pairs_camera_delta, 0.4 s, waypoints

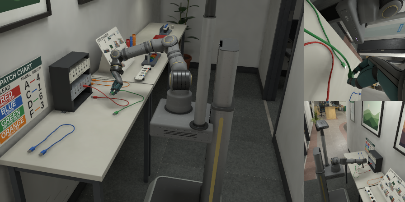R -216 -47 1694, -48 88 2, 62 36 -70, 2, tips 12 30 105, 13 52 106, 6 38 52. Base. Camera 797, 2 -90 -44

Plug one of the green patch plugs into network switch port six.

position x=-44 y=-72 z=+71 rotation rx=-1.5 ry=+24.0 rz=+13.7 grip=-2 thumb thumb_x=+2 thumb_y=+15 thumb_z=-6 index index_x=+2 index_y=-15 index_z=-6 middle middle_x=+0 middle_y=+0 middle_z=+0 | base forward=+0 left=+0 turn_left=+0.0
